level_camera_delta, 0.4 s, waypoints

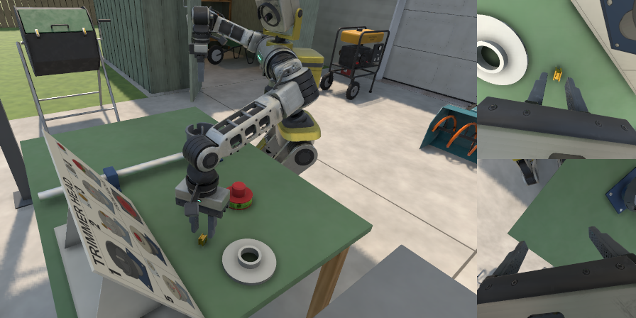R -129 324 1165, 0 100 0, 7 0 -100, 110. L -55 506 504, 0 100 0, -93 0 36, 33. Base. Camera 553, 3 52 85, 100 -6 0

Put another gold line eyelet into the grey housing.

R500500500 L498529500499500500500 B500500500
